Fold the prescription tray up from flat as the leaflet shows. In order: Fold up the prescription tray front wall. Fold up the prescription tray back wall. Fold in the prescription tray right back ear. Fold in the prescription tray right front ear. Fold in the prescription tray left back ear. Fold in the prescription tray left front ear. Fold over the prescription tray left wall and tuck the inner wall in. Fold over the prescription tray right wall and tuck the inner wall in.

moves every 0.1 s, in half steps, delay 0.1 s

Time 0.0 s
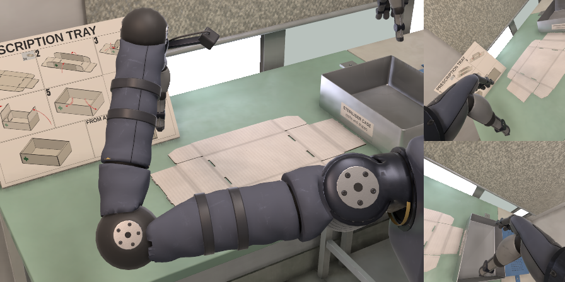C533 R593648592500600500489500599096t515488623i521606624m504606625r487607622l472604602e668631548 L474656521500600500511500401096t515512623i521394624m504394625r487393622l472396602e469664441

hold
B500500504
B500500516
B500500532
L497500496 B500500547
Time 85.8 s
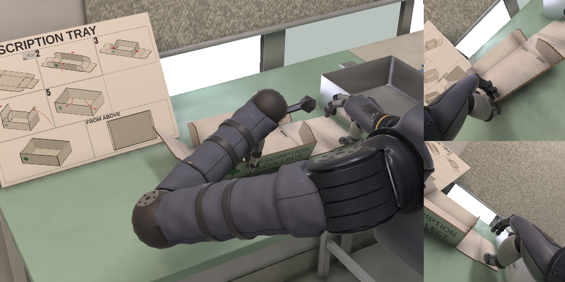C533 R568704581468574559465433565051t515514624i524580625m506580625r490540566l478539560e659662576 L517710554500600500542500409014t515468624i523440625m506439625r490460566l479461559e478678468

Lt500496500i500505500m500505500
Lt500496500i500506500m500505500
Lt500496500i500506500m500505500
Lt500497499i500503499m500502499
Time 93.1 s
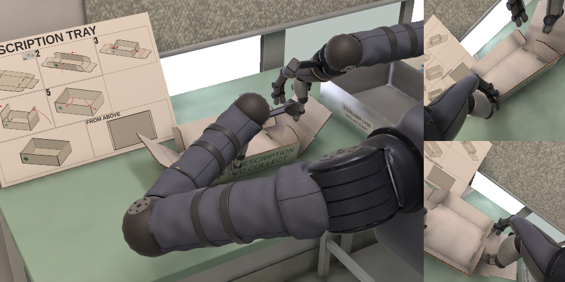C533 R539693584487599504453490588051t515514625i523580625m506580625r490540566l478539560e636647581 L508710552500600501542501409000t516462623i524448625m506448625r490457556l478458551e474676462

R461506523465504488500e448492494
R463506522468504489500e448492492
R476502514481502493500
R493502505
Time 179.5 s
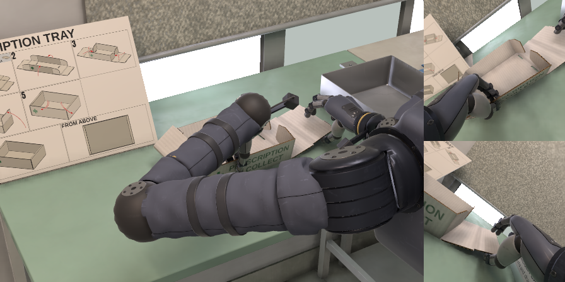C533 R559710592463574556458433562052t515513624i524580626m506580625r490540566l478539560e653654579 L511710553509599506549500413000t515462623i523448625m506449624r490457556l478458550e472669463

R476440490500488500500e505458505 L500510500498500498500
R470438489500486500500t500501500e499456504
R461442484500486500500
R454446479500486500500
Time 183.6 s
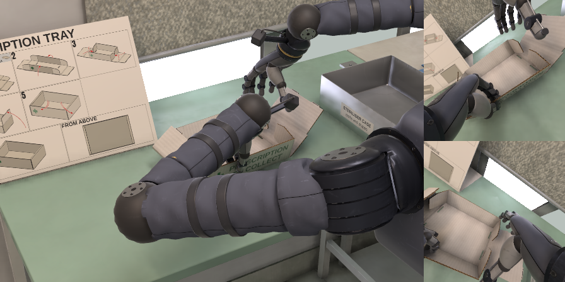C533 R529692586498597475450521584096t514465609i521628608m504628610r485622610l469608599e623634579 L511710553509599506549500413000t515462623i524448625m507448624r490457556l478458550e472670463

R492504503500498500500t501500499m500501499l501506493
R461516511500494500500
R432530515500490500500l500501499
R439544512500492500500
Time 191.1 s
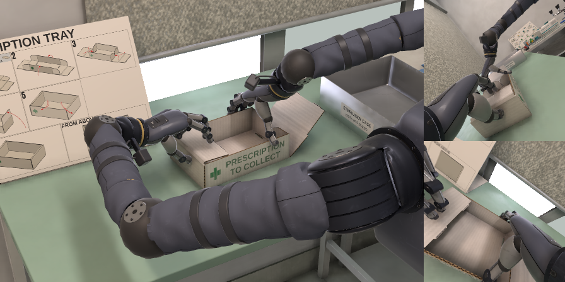C533 R520708583489599491446502584096t514463606i521626610m504628610r487626609l471620589e617641578 L489702557548582531432557454044t515478625i523420627m506419625r490460562l479461556e474676461

Rt503503503 L509502507490502514500t501501499i501500499m500501501r500500502l500500502
L509504505490502514500t501511499i501496499m500497501l500500504
Rr500499501 L505508503490500516500t501508499i501499499m500500501r500500502
Rt501503502 L500510502488500516500t501507499r500500502l500500502
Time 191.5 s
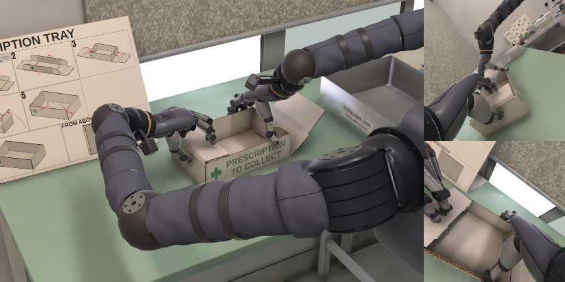C533 R520708583489599491445502584096t514464606i521626610m504628610r487625609l471620589e617641578 L491703558539588525426547452048t514483625i523420626m506419625r490460563l479461557e473673462

L498510500489500518500t500500499i500503500m500503500r500500503
Rr500498501 L500510502486500523500t500491499i500502499m500503499r500500501
L503512504482500527500t501480498i499506499m500507498r500499498l500500498e492466513
Rr500499500 L505510505481500530500t502470494i499511498m500512496r500500497e495466519
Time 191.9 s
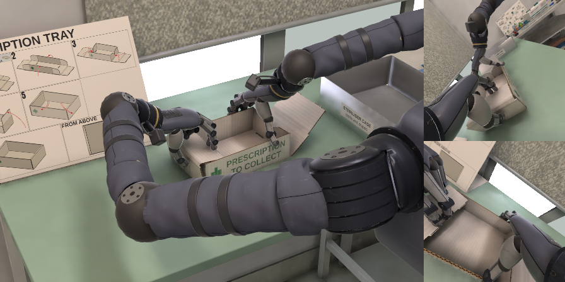C533 R520708583489599491445502584096t514463606i521626610m504628610r487625610l471620589e617641578 L490705557526595516420531448052t515487624i524420626m506420625r490460566l479461559e472669464

L503512504481500532500t502472493i499512498m500514496r500500497l501500497e498470525
L505512503481500532500t501480495i499511498m500513497r500500497
Rr500501500 L507512505481500530500t501490498i500504500m500504500
Rt502504503 L509512507479502530500t501500500i500498501m500497501r500500501l500500501
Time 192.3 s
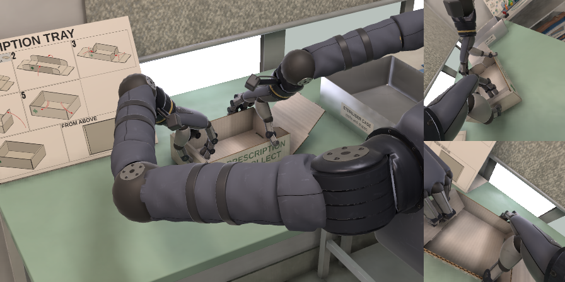C533 R520708583489599491445502584096t514463606i521625610m504628610r487625610l471620589e617641578 L489708557503600502416504445021t515469622i523432623m506433622r490460562l479461556e471662468

L509516507479502530500t500502500m500496501
Rr501498501 L509520507479500530500t500503500i500496500m500496500l499500501
Rt501507506i501500500r501497501l500500501 L505518505479500532500t500499500i500499500m500499500
Ri500499500m500499500 L503516504481500532500t500499500i500499500m500499500
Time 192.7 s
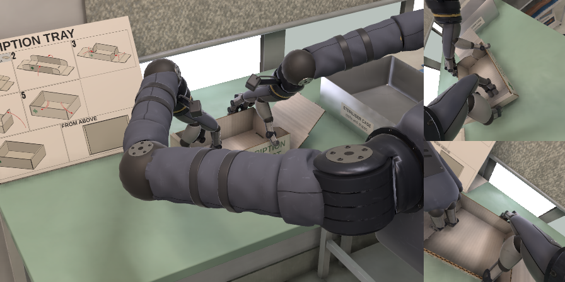C533 R520708583489599491445502584096t515463605i521626610m504628610r487626610l471620589e617641578 L490710557481597487418477447028t515473622i523430624m506430623r490460563l479461557e474658476

L503516504483500529500t500497501i501500501m500499502r500500503l501500502
Rt500505503i499500500r500499500 L500512502489500518500t502481495i500508499m500506500r500500501l501500501
Rt500504503i500500501m500501500 L498506500t504465487i499516496m499514496r500499498l501499498
L498504498498500500500t505461482i498518494m499517493r500500497
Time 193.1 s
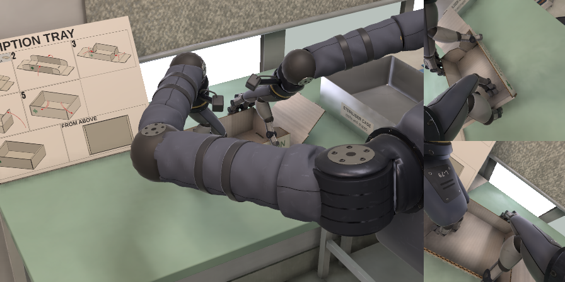C533 R520708583489599490445502584096t515464607i521626609m504627610r487625610l471620590e617641578 L490712557462589475425455451029t515474623i523430625m506429624r490460565l479461558e477655483

Ri500499501r501500500 L502504502t504464483i498515495m499514495r500500497
Rt503503503i500498501 L503504504t504471486i499513496m500511497r499500497l500500498
Rt503503502 Lt504470485i499513496m500512497l500500498
Rr501498501 L500506502t505468483i499514495m500513495r500500497l500500498
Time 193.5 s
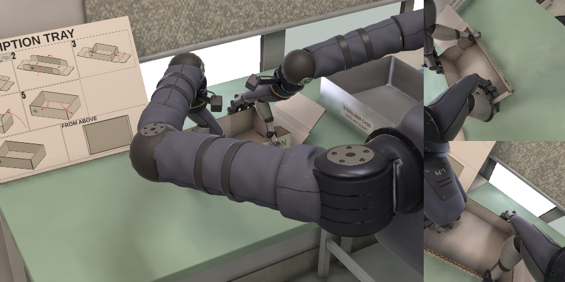C533 R520708583489599491445502584096t514465607i521627609m504628610r487626609l471620590e617641578 L489712556462589475425454451007t515462621i522440623m505439621r490460561l479460555e477655482

L500506500r500499497l500499498
L498506500l500499498
Rr500498501 L498506498500502498500t504468483l500499498
L495504497504502489500
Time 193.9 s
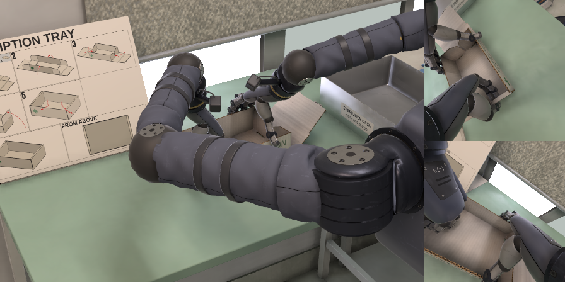C533 R520708583489599491445502584096t514464606i521627609m504628610r487626609l471620590e617641578 L489712556463590476425456451007t516462621i523441623m506439622r490459557l478459552e477655482

L493504495511500480500r500499499
Rt501503503 L491502495516500473500t504467482i497517493m499516493e482512463
L491502493517500471500
Rt502503502 L489502494519500468500t504469484i498519493m499518492r500499499
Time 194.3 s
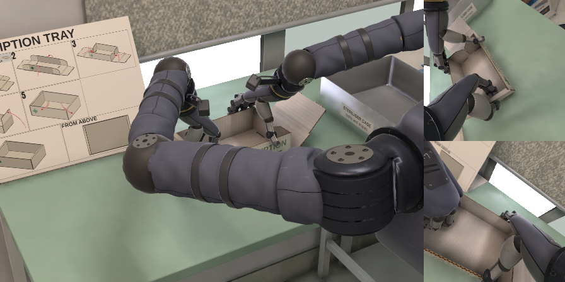C533 R520708583489599491445502584096t514464606i521627609m504628610r487625609l471620590e617641578 L488712556475595484420470448005t516459621i523439624m506439623r490458556l478458551e474657476

Ri500498501 L489502496519500468500
Rr500498502 L489502496519500468500t504472485i498521492m499519491
Rt500503502 L489502494519498466500
Rr500497502 L489502494521498466500
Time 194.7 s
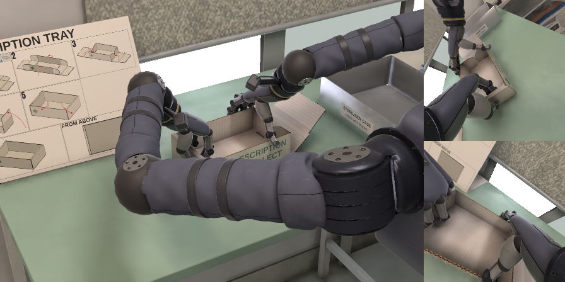C533 R520708583489599491445501584096t516463606i521626609m504628610r487626609l471620590e617641578 L488711556497600498416496446003t516458621i524440625m507440624r490457556l478458551e472662469

Rt499507506i499499501m500499500r500498501 L487504494521498466500t504470483i497518491m499517490
L487504494520498464500
L487504494519498466500
Rt499504503 L489504496511496478500
